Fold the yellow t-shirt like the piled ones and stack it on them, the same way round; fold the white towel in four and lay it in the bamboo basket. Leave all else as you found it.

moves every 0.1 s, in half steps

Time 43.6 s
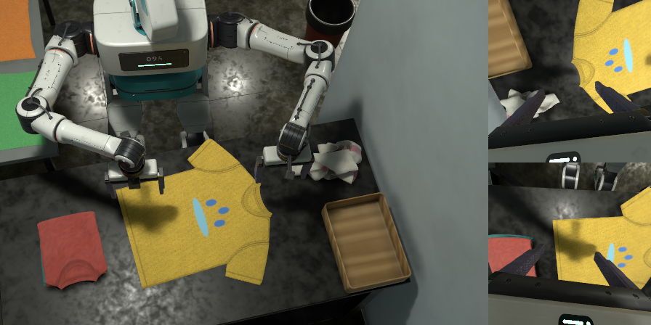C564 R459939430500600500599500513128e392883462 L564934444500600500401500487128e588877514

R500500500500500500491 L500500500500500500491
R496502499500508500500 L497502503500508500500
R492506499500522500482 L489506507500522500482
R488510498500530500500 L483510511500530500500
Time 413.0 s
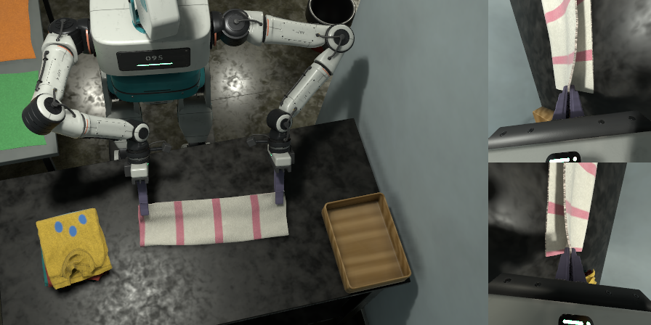C564 R463959421509574434508433426003e405857448 L566959434507574433489567573004e603884536

R497510503498500499500 L501510503498500499500
R495522509495500496500 L500522506
R497526509494500498500 L500528506496500499500
R500524506496500500510 L500524506494500498509
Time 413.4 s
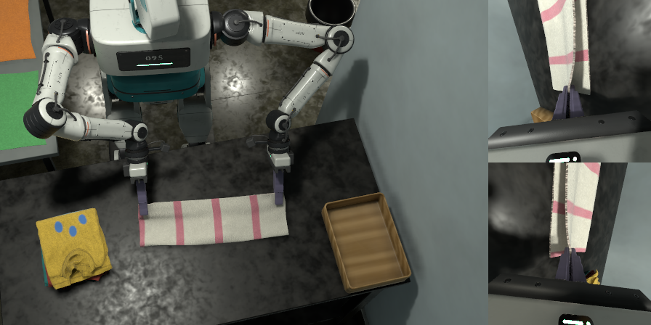C564 R462962423510573432507431428003e405861447 L566962435508573432490568572004e603884536

R500518504 L500518506
R499510504498500499518 L499510504500500500517
R499502504 L499502504
R500500506 L498498506
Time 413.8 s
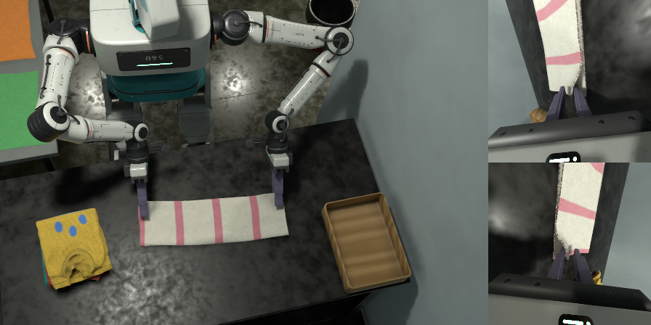C564 R462965423510572431507430429021e407864447 L566965436508572431490569571021e603885536

R500498513 L498498512
R497498518 L497498518
R497498525 L497498525
R496500528e511498500 L498500529
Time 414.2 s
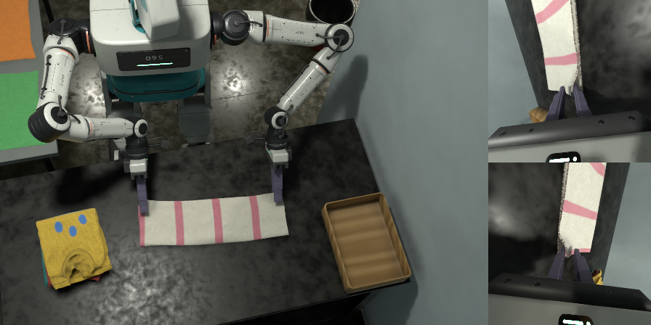C564 R462964427510572431507430429021e407865447 L566964439508572431490569571021e603884539

R496498528 L495500530
R497494531 L497496531
R495488530502500501500 L496488528502502501500
R497480526506500500500 L497478526504500501500
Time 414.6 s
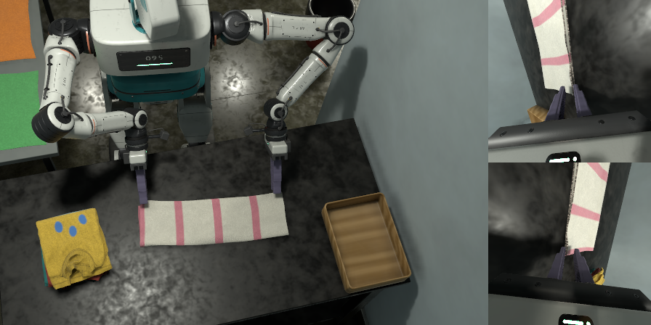C564 R461963434510572431508431428021e409864447 L565963446507573432490569572021e603882544

R496464522510500502500 L498462523508500501500
R497454518510500502500 L497454518511500500500
R500468511506500500500 L497468509508500501500
hold
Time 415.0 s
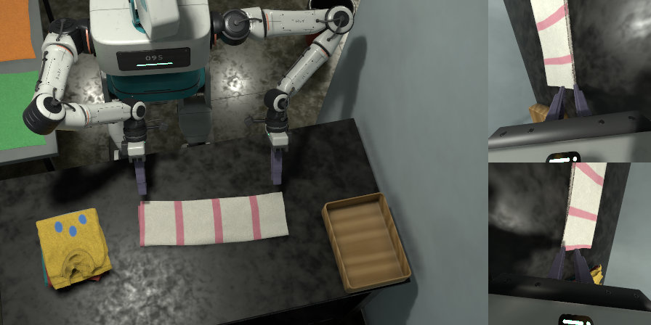C564 R461955438510576436508435424021e405857448 L564955450507577436490564576021e603879549

hold
hold
R486488503508498496500 L491488497503490503503
R473478505514498492500 L481478493505478508506
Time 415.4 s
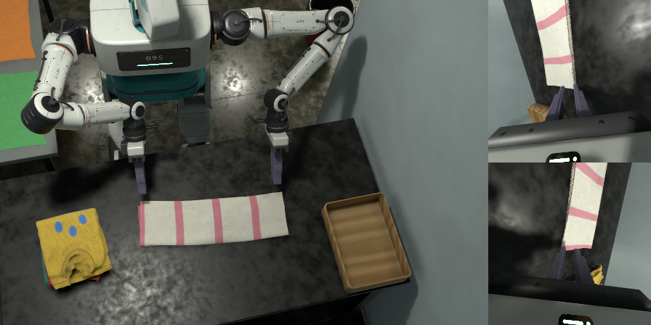C564 R461955438511577437508436423021e402855449 L564955450508577437488564576021e603879548

R464472506517496489500 L474474490507472509500
R460470509517496489500e389476535 L468478488507472509509
R454470509516496491500e375500543 L463480486505472508500
R447470506516496491500e359522557 L459480485506472507503e494510406
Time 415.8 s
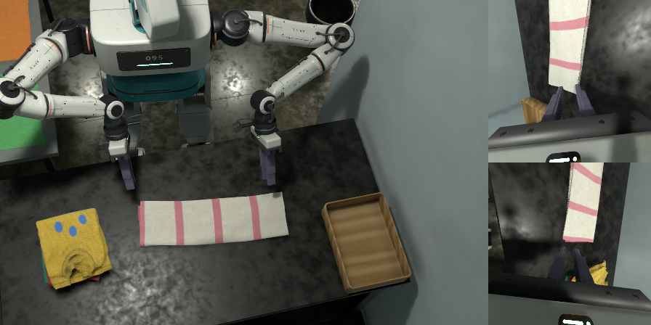C564 R451948440519584449506447415021e377851456 L557949447515581444466558574030e603883533

R442470502517498489500e357534575 L455482483508472507500
R438472500517498489500e367544589 L451482482508472507503
R435472502516496491500e382552599 L447486482507474509500
R431474502514496490500e400550608 L444488479507474509503
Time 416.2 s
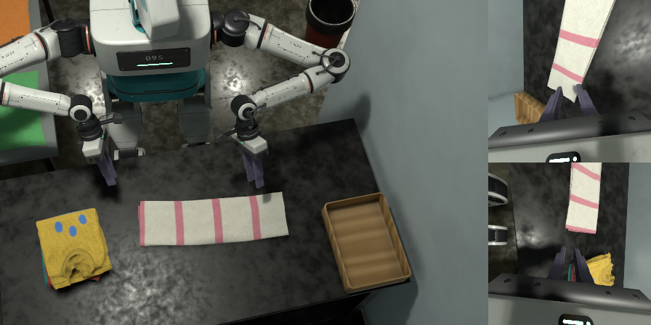C564 R439942441526587459504456410021e347861476 L547946444521585451450552569036e598885511

R429476501514496490500e425548604 L441492480507472509500
R430478499516496491500 L437490479507472509503
R432480500516496491500 L437494479507472509500
R434480499516496491500 L436496476505474508503
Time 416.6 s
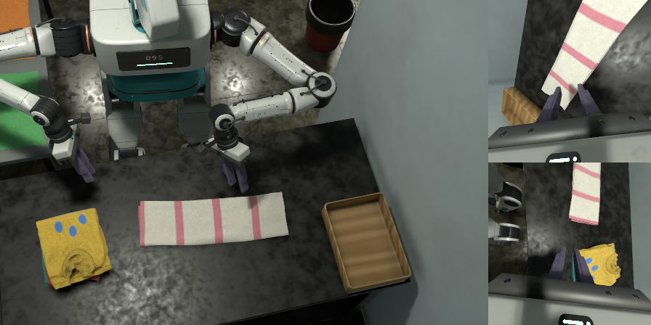C564 R422936441535589471503468405021e333872498 L532943439524589462430543558042e586886491

R436482500516496491500 L434498477505474508500e438500432
R439484499516496491500 L432498477507474509503e433478434
R442486500513496494500 L432500477507474509500e432462441
R447488499510498495500 L434500477507472509503e433472450
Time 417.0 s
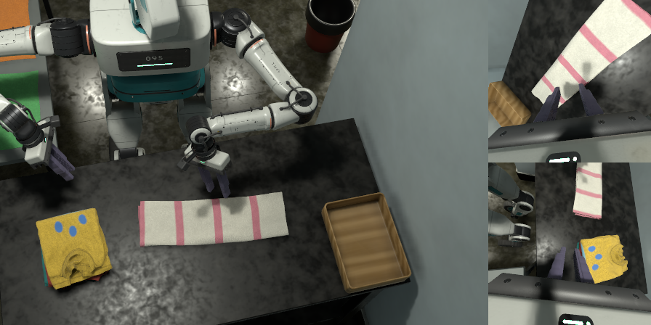C564 R408932441542589483504479402021e330879508 L517943434525593472417535544048e571883476

R452488497 L434500477505472508500
R461492496 L431504479505474508503e433494462
R477496498 L433508479507474511500e436500470
Re499498504 L434508477507474511500e437506474
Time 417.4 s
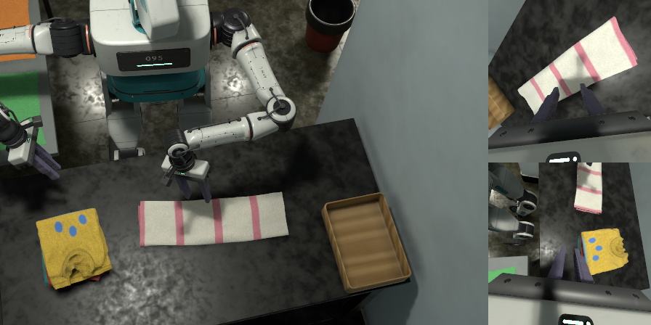C564 R400930440544589485504481402021e329880512 L502944429524596483408528527054e556881468

L436512478505474508500
L436512478505474508500
L437510481505474510500
R500500500 L440514482505472510503
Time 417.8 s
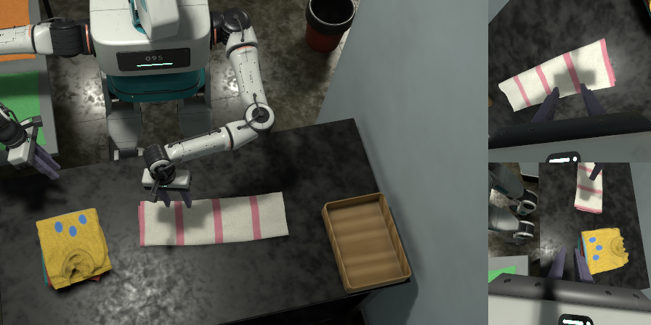C564 R400930440543589485504481402021e329881512 L488946425520598492402521508054e541884463

L443516481507472509500
L443518481505474508500
L449522483504480508500
L455522483502488505500
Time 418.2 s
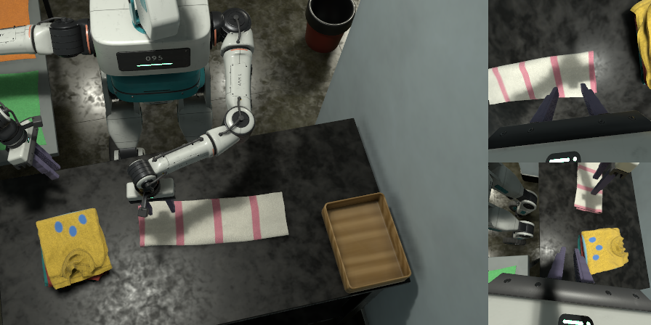C564 R400930440543589485504481402021e329881512 L475950421515599501402515490057e528887462

L459522485501494503500
L463524486
L469528486497500501500
L476526489
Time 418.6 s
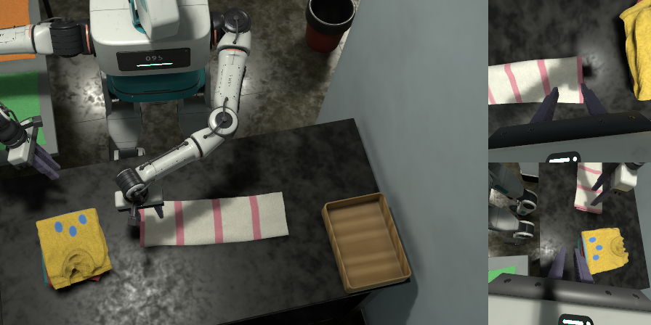C564 R400930440543589485504481402021e329881512 L468955418514599502402514487057e517889462

L488514493
L496504499
hold
hold
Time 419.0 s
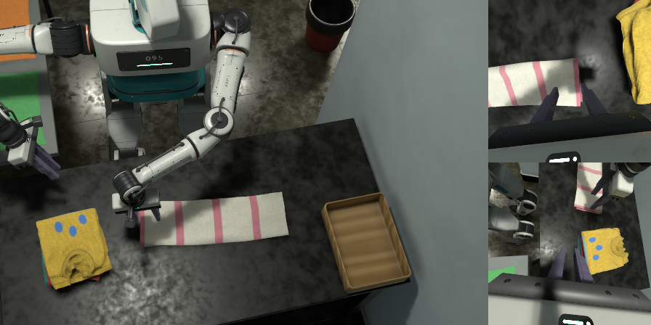C564 R400930440543589485504481402021e329881512 L465958417513599502402513487057e515890463

L498514495500500504500
L495528492500500506500
L498536495500500506500e504514501
L498534499e502508501
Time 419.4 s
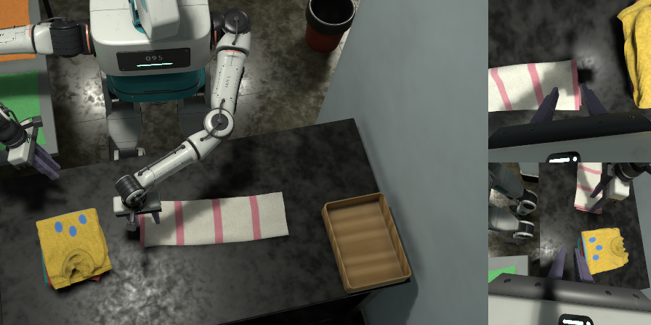C564 R400930440543589485504481402021e329881512 L465962416510599502401510487057e516892463

L500530500e497512501
L500524500
L500516500
L500512500
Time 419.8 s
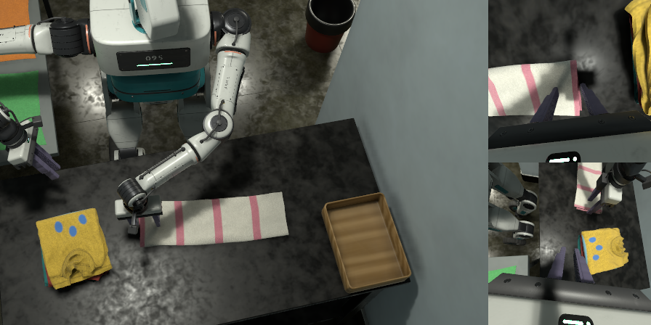C564 R400930440543589485504481402021e329881512 L465968416509600502401510487057e515894464

L500508500
L500504500
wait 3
L500502500500500500490
L500502500500500500490
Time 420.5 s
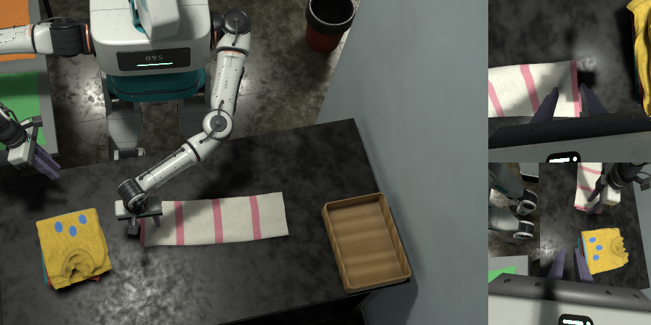C564 R400930440543589485504481402021e329881512 L465969416510600501401510487057e515895464

L500502500500500500490
hold
L498502499500500500503
hold
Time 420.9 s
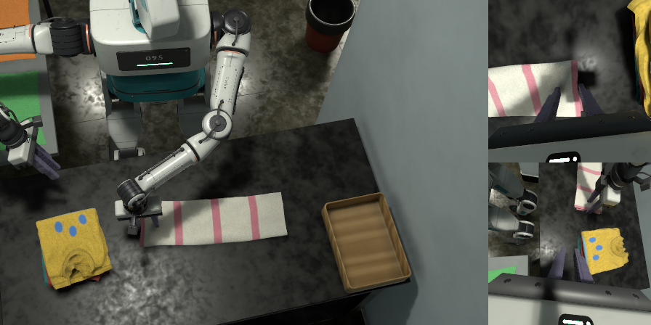C564 R400930440543589485504481402021e329881512 L465969416510599502401510487050e515895464

L500502500500500500492
L504502500500500500490
L508500501500500500490
L510500502501500498490
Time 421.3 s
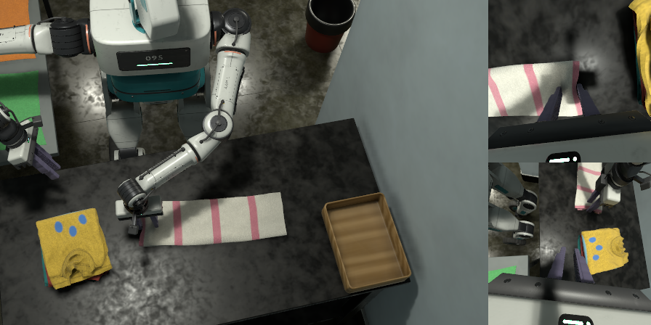C564 R400930440543589485504481402021e329881512 L466969416511599502401511487040e515895464

L510502502501500498490
L511502500499500497490
L511502500500500496490
L513502500501500496490
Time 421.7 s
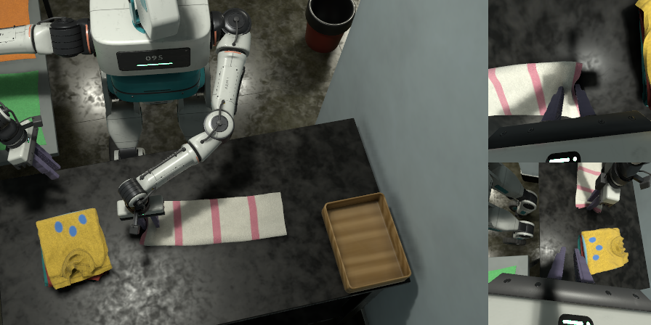C564 R400930440543589485504481402021e329881512 L468969416513599501402514487030e516895464

L510500502501500496490
L510500502
L508500501501500498500
L506500500501500498490
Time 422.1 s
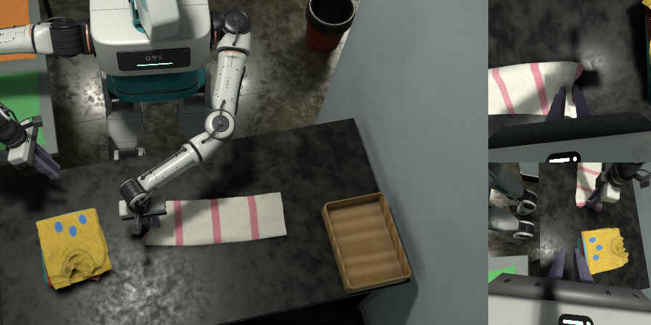C564 R400930440543589485504481402021e329881512 L470969416515599502402515487014e517894463

L506502502501500498490
L502504501500500500493
L502504501500500500494
L500504500500500500495
L500504500500500500495
L500504500500500500495
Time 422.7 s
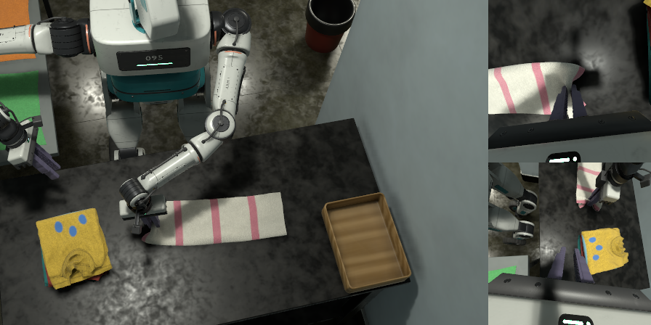C564 R400930440543589485504481402021e329881512 L470969416516599502402516487010e517894463

hold
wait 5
L502490501501500498500
L506476502501500496500
L506468502501500496500
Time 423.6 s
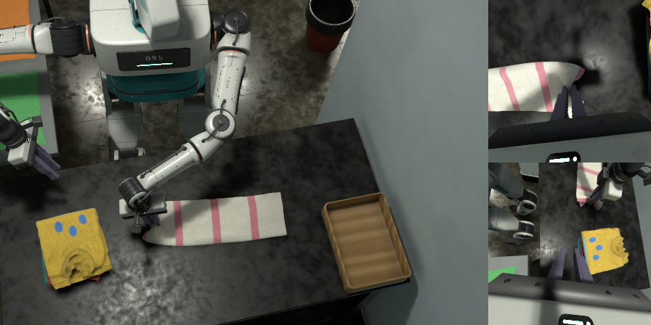C564 R400930440543589485504481402021e329881512 L471965417518598502402518487009e517893463

L508466501500498496500
L511466500500498496500
L515466501501500496500
L518464503
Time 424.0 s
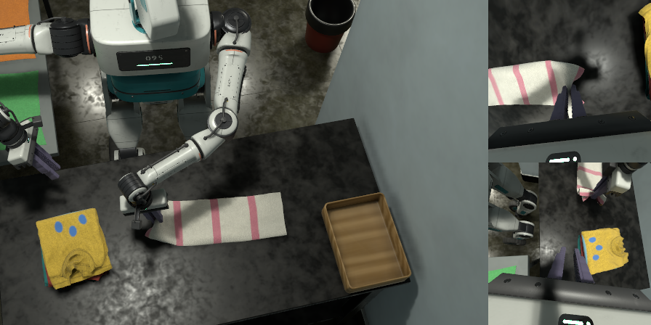C564 R400930440543589485504481402021e329881512 L473959417520598502403520487009e518889462

L520464503
L525464503e527476495
L528464504
L531464503
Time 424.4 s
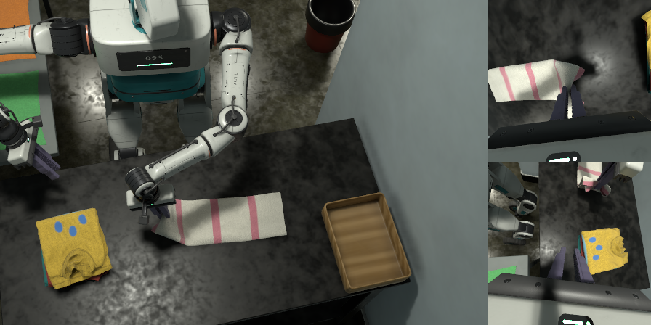C564 R400930440543589485504481402021e329881512 L479949418520598502403520487009e525885462

L535466504
L537466505
L537466503
L541466505500500504500e552468504
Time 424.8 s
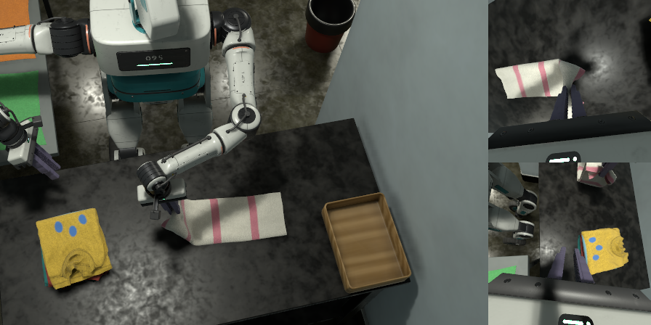C564 R400930440543589485504481402021e329881512 L487943418520598502403520487009e533882462

L544466503500500511500e563468508
L545468504500500513500e569484515
L545472504499500515500e573492521
L549478505498500516500
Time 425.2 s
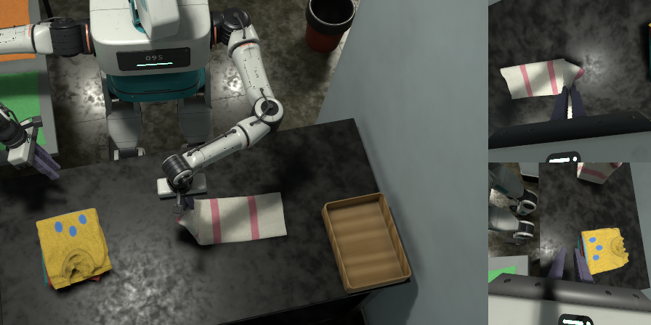C564 R400930440543589485504481402021e329881512 L498935419509600501401509487009e548877465

L551480506498500516500
L553484507498500516500
L554486505499500519500
L555488506499500521500
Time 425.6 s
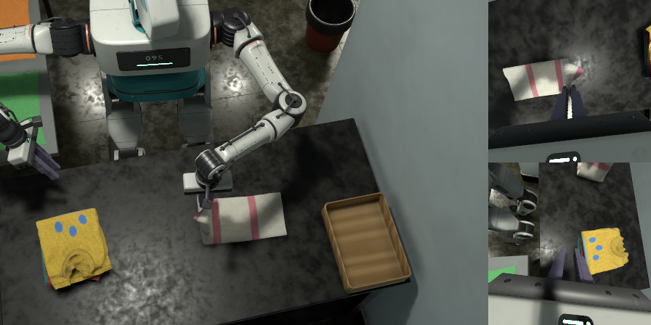C564 R400930440543589485504481402021e329881512 L508932421497600500401497487009e564878471

L555490506497500520500
L555498506499500521500
L555504506499500521500
L555508506497500518500
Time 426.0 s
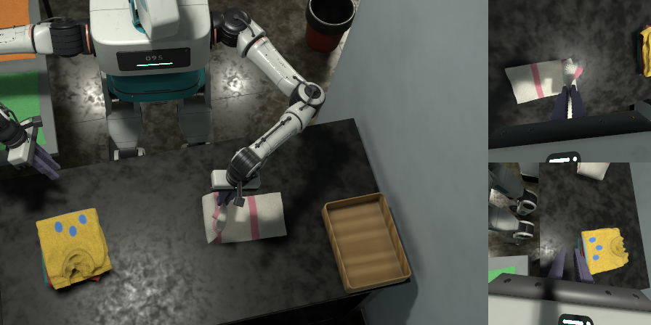C564 R400930440543589485504481402021e329881512 L521931422481598498403481487008e578882481

L554512505497500518500e548512550
L551516506497500518500e539518544
L551518506497500518500e533524542
L547520505498500516500
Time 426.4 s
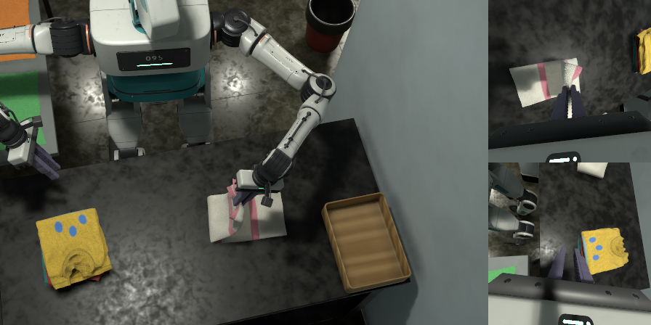C564 R400930440543589485504481402021e329881512 L534935423467594496407466488008e587886492

L545522506498500516500
L541524505496500516500
L541528505496502516500
L539530504498502516500
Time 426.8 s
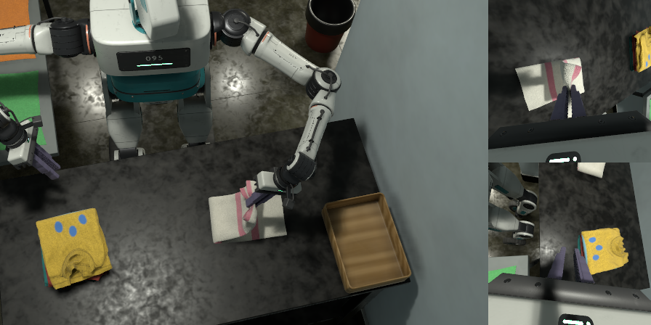C564 R400930440543589485504481402021e329881512 L543941424456589494411455490008e592890500

L535532504499500515500
L531530503498500512500
L528528504498500512500
L526530503498500510500
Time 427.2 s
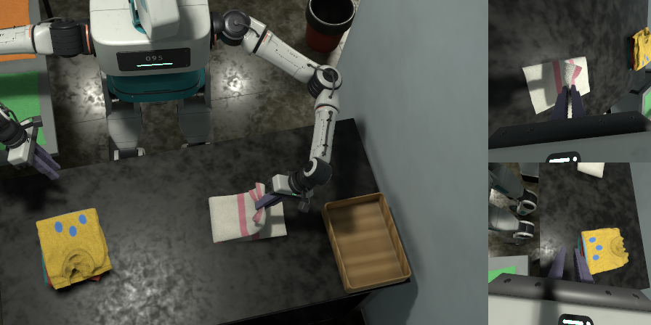C564 R400930440543589485504481402021e329881512 L550947425447585493416447491008e594894504

L525530503498500510500
L523528502498500510500
L521526501497500507500
L516524502498500506500
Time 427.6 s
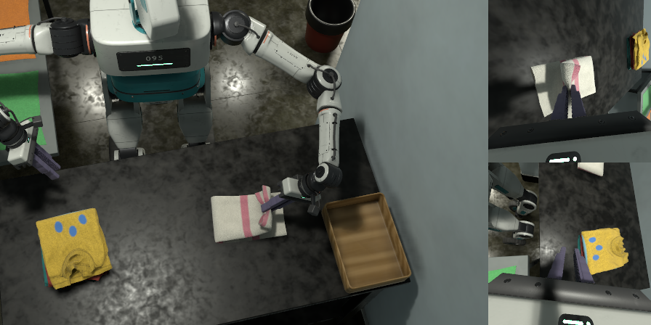C564 R400930440543589485504481402021e329881512 L555954426442581492419442492008e594897506

L515522501500500506500
L508516501
hold
hold
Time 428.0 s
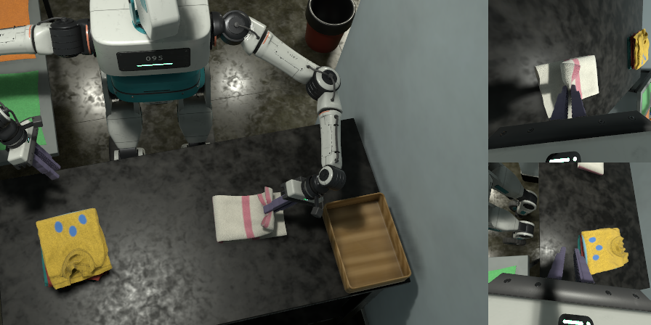C564 R400930440543589485504481402021e329881512 L557956426440580492421440492008e594898506

hold
hold
L508512501499500502500
L515524501498500506500
L515526501
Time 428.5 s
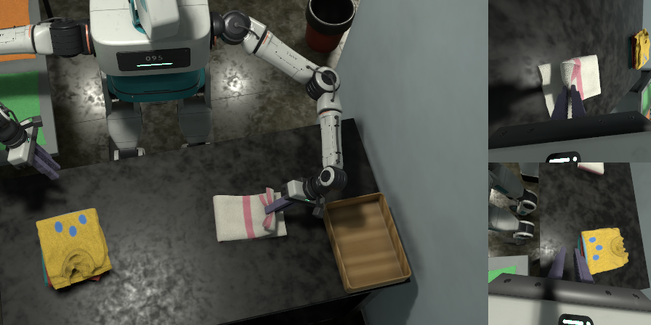C564 R400930440543589485504481402021e329881512 L558959426439579492421439492008e593899506

L514522503500500504510
L508514501
L504506501499500502525
L504500501499500497500
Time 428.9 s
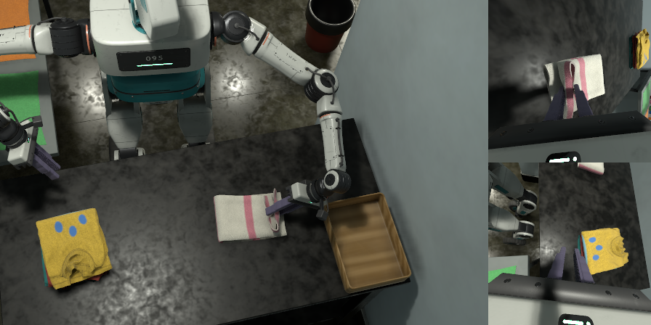C564 R400930440543589485504481402021e329881512 L560962426438578492423437492033e593901506

L508498501500500496505
L513498500501500496500
L518500503501500496500
L525502503500500494500
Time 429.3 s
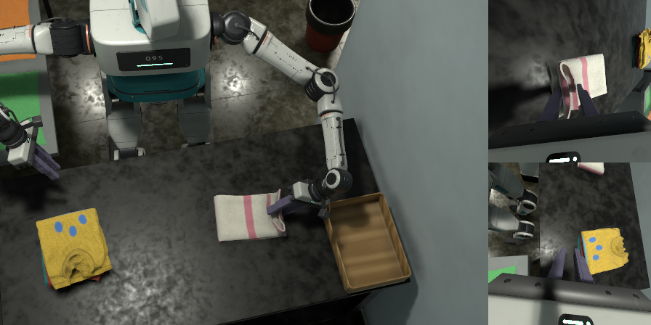C564 R400930440543589485504481402021e329881512 L563962426440580492421439492038e593900506

L532502506501500492500
L537502505502500490500
L541502505502500490500
L540500506502500490500e503486497
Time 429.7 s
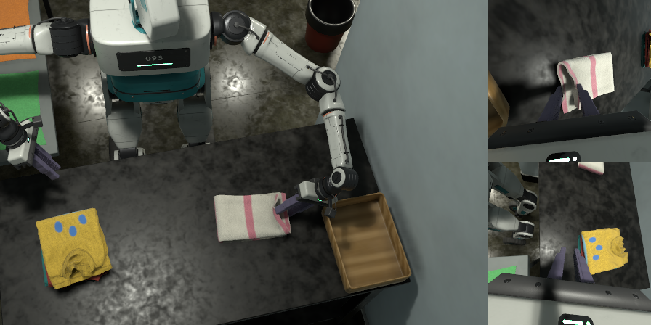C564 R400930440543589485504481402021e329881512 L571962427446584493417445492038e593898506

L540498506503500486506e504482501
L535490504502500484500
L526482503503500482516
L516468502503500480500
